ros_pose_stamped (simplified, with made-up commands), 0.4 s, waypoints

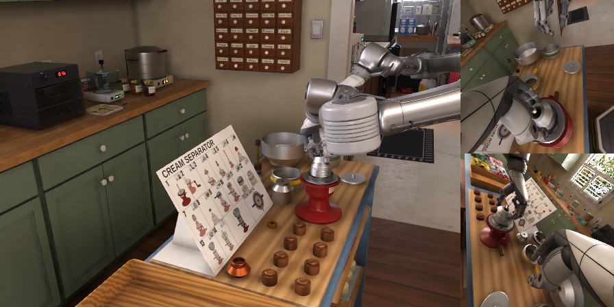R 522 -189 267, 0 0 -100, 76 65 0, 30, tips 15 28 134, 26 74 135, 7 74 136, -11 43 71. L 533 64 207, -25 6 -97, -62 76 21, 52, tips 13 -16 134, 26 -85 135, 7 -84 135, -11 -46 61. Base. Camera 267 1254 679, 41 -84 -35, -90 -43 -2
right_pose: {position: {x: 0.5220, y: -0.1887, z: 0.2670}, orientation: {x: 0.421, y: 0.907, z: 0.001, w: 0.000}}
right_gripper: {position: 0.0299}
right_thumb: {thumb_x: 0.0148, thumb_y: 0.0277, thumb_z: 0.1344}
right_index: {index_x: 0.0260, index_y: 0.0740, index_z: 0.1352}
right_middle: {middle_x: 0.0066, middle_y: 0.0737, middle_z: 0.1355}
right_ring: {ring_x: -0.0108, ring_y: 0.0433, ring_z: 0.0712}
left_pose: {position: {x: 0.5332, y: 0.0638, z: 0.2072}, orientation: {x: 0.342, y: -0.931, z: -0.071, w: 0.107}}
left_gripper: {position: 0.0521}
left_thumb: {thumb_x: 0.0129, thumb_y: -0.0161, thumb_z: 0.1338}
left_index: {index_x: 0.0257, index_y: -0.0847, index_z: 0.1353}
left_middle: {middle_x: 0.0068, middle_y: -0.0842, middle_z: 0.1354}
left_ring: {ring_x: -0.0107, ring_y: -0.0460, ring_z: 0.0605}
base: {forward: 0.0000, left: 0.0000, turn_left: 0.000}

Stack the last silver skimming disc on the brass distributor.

right_pose: {position: {x: 0.5219, y: -0.1885, z: 0.2671}, orientation: {x: 0.421, y: 0.907, z: 0.002, w: 0.000}}
right_gripper: {position: 0.0300}
right_thumb: {thumb_x: 0.0149, thumb_y: 0.0281, thumb_z: 0.1345}
right_index: {index_x: 0.0260, index_y: 0.0741, index_z: 0.1353}
right_middle: {middle_x: 0.0070, middle_y: 0.0743, middle_z: 0.1350}
right_ring: {ring_x: -0.0108, ring_y: 0.0437, ring_z: 0.0705}
left_pose: {position: {x: 0.5330, y: 0.0644, z: 0.2032}, orientation: {x: 0.343, y: -0.936, z: -0.044, w: 0.067}}
left_gripper: {position: 0.0371}
left_thumb: {thumb_x: 0.0119, thumb_y: -0.0390, thumb_z: 0.1298}
left_index: {index_x: 0.0242, index_y: -0.0728, index_z: 0.1338}
left_middle: {middle_x: 0.0066, middle_y: -0.0744, middle_z: 0.1334}
left_ring: {ring_x: -0.0107, ring_y: -0.0456, ring_z: 0.0604}
base: {forward: 0.0000, left: 0.0002, turn_left: 0.000}
